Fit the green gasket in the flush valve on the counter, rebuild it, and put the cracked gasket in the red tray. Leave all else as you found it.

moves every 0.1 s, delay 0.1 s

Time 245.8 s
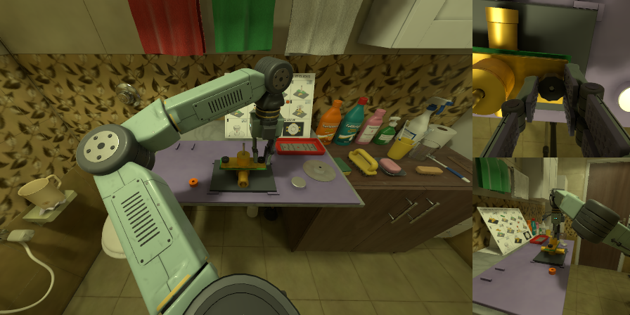C541 R521585348500600500599500486025e445549307

R500501500500555500500e499501500
R500501500500556500500e499503501
R500501500500557500500e500503501
R500501500500556500500e499499498
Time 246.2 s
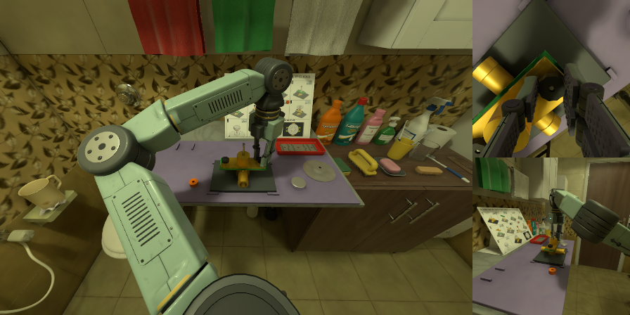C541 R521585348500600500555500417025e445550308

R500501500501553500500e499502500
R500501500500543500500e499503501
R500501500500531500500e499495497
R500501500500525500500
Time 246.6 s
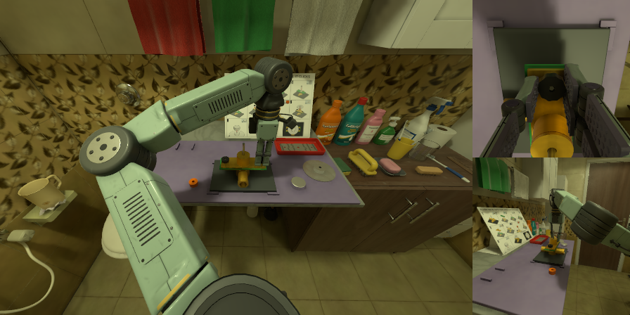C541 R521585348500600500488500401025e445549307

R500501500500523500500
R500501500501523500500e499502500
R500501500501524500500e499493495
R500501500500524500500
